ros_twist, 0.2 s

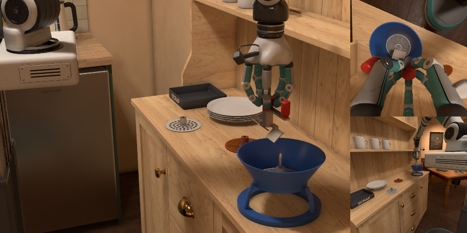R 586 -316 253, 0 1 -100, 43 90 1, 25, tips 0 -21 146, 20 -6 146, 12 17 146, -12 16 146, -19 -6 146. Base. Camera 162 -1490 666, 16 93 -34, 98 -18 -3

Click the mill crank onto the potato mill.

twist: {linear: {x: 0.059, y: -0.149, z: -0.128}, angular: {x: -0.02, y: 0.01, z: -0.04}}
gripper: {position: 0.010}
thumb: {thumb_x: 0.000, thumb_y: 0.000, thumb_z: 0.000}
index: {index_x: 0.000, index_y: 0.000, index_z: 0.000}
middle: {middle_x: 0.000, middle_y: 0.000, middle_z: 0.000}
ring: {ring_x: 0.000, ring_y: 0.000, ring_z: 0.000}
little: {little_x: 0.000, little_y: 0.000, little_z: 0.000}
cmd_vel: {linear: {x: 0.000, y: 0.000}, angular: {z: 0.00}}
